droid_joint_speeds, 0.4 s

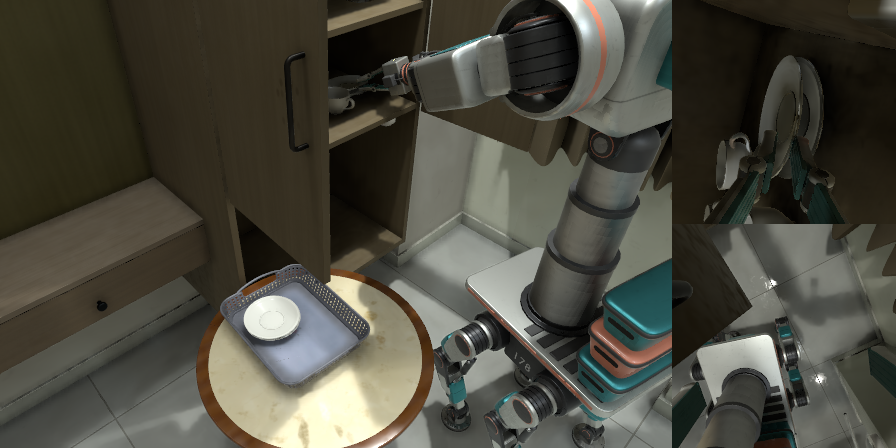R joints 106 51 -88 139 -109 112 -128, 330 -218 1110, 0 0 -100, 0 -100 0, 144. L joints 62 -4 -83 37 13 -68 27, 847 120 892, 86 31 -42, -38 -18 -91, 15. Torso joints 365. Camera -497 954 1588, 68 -37 -63, -48 -88 0

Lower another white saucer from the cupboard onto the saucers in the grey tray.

[0.00, 0.01, 0.00, 0.00, 0.00, 0.00, -0.01, 0.00, 0.00, 0.51, -0.15, 0.64, -0.13, 0.48, 0.08, 0.90, -0.001]
